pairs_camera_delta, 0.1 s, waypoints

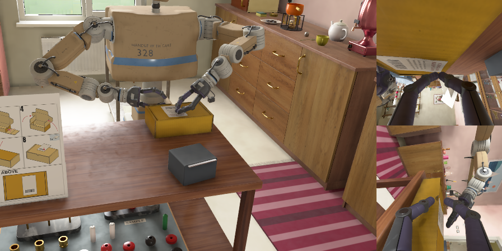R -106 -104 1587, 99 13 7, 14 -82 -56, 18, tips 0 -18 146, 0 17 146. L -34 -59 1465, -70 71 -7, 50 42 -76, 0, tips 0 6 145, 0 -8 146. Base. Camera 1497, 6 -89 -44

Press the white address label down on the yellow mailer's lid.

R: position x=-4 y=+23 z=+0 rotation rx=+0.1 ry=+0.0 rz=+0.1 grip=+1 thumb thumb_x=+0 thumb_y=-1 thumb_z=+1 index index_x=+0 index_y=+0 index_z=+0 | L: position x=-4 y=-5 z=+11 rotation rx=-0.5 ry=-0.3 rz=+0.2 thumb thumb_x=+0 thumb_y=-1 thumb_z=-1 index index_x=+0 index_y=+3 index_z=-1 | base forward=+0 left=+0 turn_left=+0.0
